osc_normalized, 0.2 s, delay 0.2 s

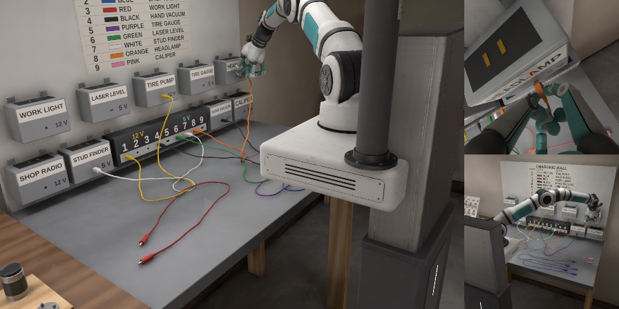R 740 -476 241, 55 1 -84, -84 -3 -55, 39, tips 0 28 100, 12 1 145, 16 22 109, -16 22 108, -13 1 146. Base. Camera -288 829 526, 60 -71 -36, -77 -63 -5

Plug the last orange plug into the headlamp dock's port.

[0.010, -0.009, 0.004, 0.000, 0.000, 0.000, 0.51, 0.000, 0.000, 0.000, 0.000, 0.000, 0.000, 0.000, 0.000, 0.000, 0.000, 0.000, 0.000, 0.000, 0.000, 0.000, 0.000, 0.000, 0.000]
